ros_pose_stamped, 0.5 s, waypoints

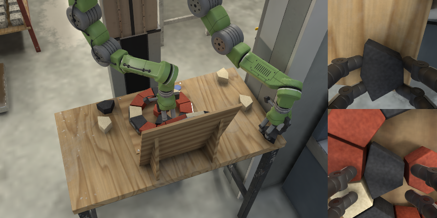R 385 5 56, 0 0 -100, -100 9 0, 65, tips 18 -38 146, 18 42 146, -18 37 147, -18 -41 146. L 592 396 37, 0 0 -100, -12 99 0, 44, tips 19 30 146, 18 -30 146, -18 -26 146, -18 25 145. Base. Camera 1208 -290 1161, -60 21 -77, 33 94 0
right_pose: {position: {x: 0.3854, y: 0.0051, z: 0.0557}, orientation: {x: 0.674, y: -0.739, z: 0.001, w: 0.001}}
right_gripper: {position: 0.0647}
right_thumb: {thumb_x: 0.0183, thumb_y: -0.0382, thumb_z: 0.1463}
right_index: {index_x: 0.0184, index_y: 0.0425, index_z: 0.1464}
right_middle: {middle_x: -0.0184, middle_y: 0.0370, middle_z: 0.1466}
right_ring: {ring_x: -0.0184, ring_y: -0.0408, ring_z: 0.1463}
left_pose: {position: {x: 0.5917, y: 0.3964, z: 0.0367}, orientation: {x: -0.060, y: 0.998, z: 0.000, w: 0.000}}
left_gripper: {position: 0.0435}
left_thumb: {thumb_x: 0.0192, thumb_y: 0.0297, thumb_z: 0.1464}
left_index: {index_x: 0.0184, index_y: -0.0298, index_z: 0.1464}
left_middle: {middle_x: -0.0184, middle_y: -0.0261, middle_z: 0.1458}
left_ring: {ring_x: -0.0184, ring_y: 0.0249, ring_z: 0.1453}
base: {forward: 0.0000, left: 0.0000, turn_left: 0.000}

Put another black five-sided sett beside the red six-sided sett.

right_pose: {position: {x: 0.3979, y: -0.0303, z: 0.0790}, orientation: {x: 0.604, y: -0.797, z: 0.001, w: 0.003}}
right_gripper: {position: 0.0602}
right_thumb: {thumb_x: 0.0181, thumb_y: -0.0379, thumb_z: 0.1463}
right_index: {index_x: 0.0184, index_y: 0.0386, index_z: 0.1463}
right_middle: {middle_x: -0.0184, middle_y: 0.0371, middle_z: 0.1467}
right_ring: {ring_x: -0.0184, ring_y: -0.0386, ring_z: 0.1463}
left_pose: {position: {x: 0.5808, y: 0.3820, z: 0.0790}, orientation: {x: -0.003, y: 1.000, z: -0.001, w: 0.001}}
left_gripper: {position: 0.0285}
left_thumb: {thumb_x: 0.0184, thumb_y: 0.0083, thumb_z: 0.1397}
left_index: {index_x: 0.0184, index_y: 0.0005, index_z: 0.1358}
left_middle: {middle_x: -0.0184, middle_y: -0.0015, middle_z: 0.1369}
left_ring: {ring_x: -0.0184, ring_y: 0.0023, ring_z: 0.1374}
base: {forward: 0.0001, left: 0.0000, turn_left: 0.000}
